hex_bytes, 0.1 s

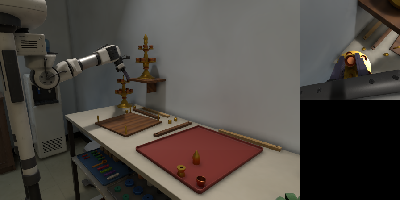R -169 159 1457, 50 87 4, 9 0 -100, 27. Base. Camera 387, 0 22 97, 100 1 0

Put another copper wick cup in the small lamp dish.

7F280482A800800800DE1800800800
